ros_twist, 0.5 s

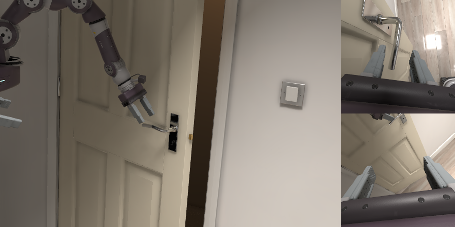R 305 -46 1145, 33 88 -34, 82 -45 -36, 94. L 504 462 1063, 56 17 -81, -24 -90 -35, 48. Camera 1375 -1185 1574, -41 88 -26, 90 44 7

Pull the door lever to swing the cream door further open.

right_twist: {linear: {x: 0.000, y: 0.001, z: 0.000}, angular: {x: 0.00, y: 0.00, z: 0.00}}
right_gripper: {position: 0.094}
left_twist: {linear: {x: 0.069, y: 0.023, z: -0.100}, angular: {x: -0.01, y: -0.02, z: 0.00}}
left_gripper: {position: 0.048}
